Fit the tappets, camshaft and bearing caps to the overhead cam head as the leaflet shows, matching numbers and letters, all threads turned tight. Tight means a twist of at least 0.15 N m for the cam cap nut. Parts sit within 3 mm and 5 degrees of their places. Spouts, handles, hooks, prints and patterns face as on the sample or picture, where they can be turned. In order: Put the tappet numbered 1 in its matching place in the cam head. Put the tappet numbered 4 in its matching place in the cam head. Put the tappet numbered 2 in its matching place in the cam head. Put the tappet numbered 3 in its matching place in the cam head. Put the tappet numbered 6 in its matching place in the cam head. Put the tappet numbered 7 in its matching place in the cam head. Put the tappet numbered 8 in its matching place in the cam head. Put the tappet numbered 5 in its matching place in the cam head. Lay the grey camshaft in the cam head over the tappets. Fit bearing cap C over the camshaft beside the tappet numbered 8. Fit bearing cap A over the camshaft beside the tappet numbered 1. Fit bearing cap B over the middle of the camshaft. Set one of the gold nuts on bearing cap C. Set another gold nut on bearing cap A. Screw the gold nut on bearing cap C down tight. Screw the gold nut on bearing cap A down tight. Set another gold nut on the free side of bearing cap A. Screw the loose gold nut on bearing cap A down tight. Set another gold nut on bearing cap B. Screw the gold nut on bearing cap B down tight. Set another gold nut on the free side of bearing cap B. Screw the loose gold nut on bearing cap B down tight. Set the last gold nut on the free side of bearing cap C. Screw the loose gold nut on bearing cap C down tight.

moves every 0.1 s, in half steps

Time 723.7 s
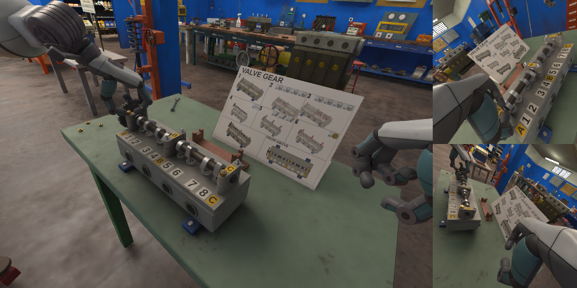C535 R563556299500600500491500600010t524537633i526580635m509554592e539534172 L435571385499600499408499462007t527463634i526425636m508445593e299526400

L474500528
L474502504t497495499
L490502475t499498500
L510500463e514488507
L526500474t500501500e533478512
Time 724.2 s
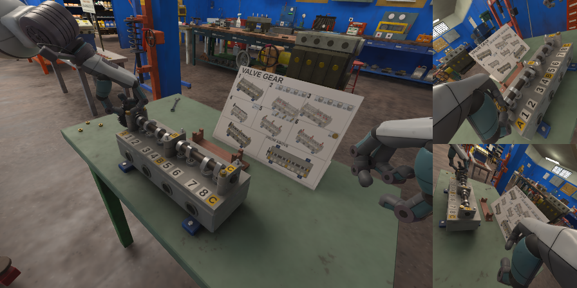C535 R563556300500600500491500600010t524537633i526580635m509554592e539534172 L433572383500600499408500462004t524458633i526423636m508445593e296527399

L528500498e531484512
L510500527
L489502539
L476502528t498496499
L474502504
